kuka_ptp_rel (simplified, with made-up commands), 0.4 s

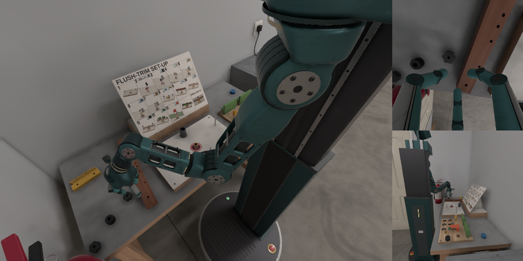R joints 42 14 102 17 -79 155, 418 -268 71, 0 -1 -100, -96 28 0, 46, tips 0 -32 153, 27 15 152, -27 16 152. Torso joints 749. Base. Camera 376 144 709, -38 -58 -72, -81 59 -5

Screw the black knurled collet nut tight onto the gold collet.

PTP_REL {A1 -8.29, A2 9.63, A3 -19.55, A4 -3.07, A5 11.05, A6 4.16}
GRIP(45.3)
